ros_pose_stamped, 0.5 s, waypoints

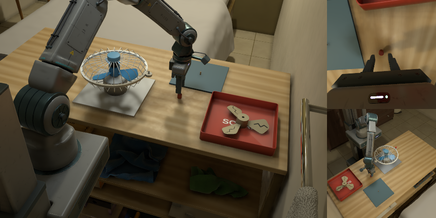R 539 -276 52, 0 -1 -100, -100 5 0, 38. Base. Camera -529 -448 816, 76 17 -63, 24 -97 4
pose: {position: {x: 0.5388, y: -0.2756, z: 0.0523}, orientation: {x: 0.688, y: -0.726, z: 0.004, w: 0.000}}
gripper: {position: 0.0380}
base: {forward: 0.0000, left: 0.0000, turn_left: 0.000}

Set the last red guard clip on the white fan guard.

pose: {position: {x: 0.5391, y: -0.2756, z: 0.0169}, orientation: {x: 0.687, y: -0.726, z: 0.005, w: 0.000}}
